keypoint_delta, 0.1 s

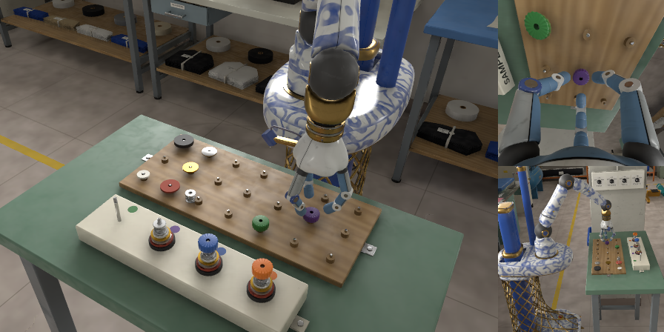R 127 558 613, -1 100 0, 79 1 62, 39, tips 0 -27 147, 24 14 146, -24 14 146. Base. Camera 1498, 1 62 79, 100 -2 0

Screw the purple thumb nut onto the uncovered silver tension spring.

R500513500499499500499499500t500501500i500500500m500500500 B500500500
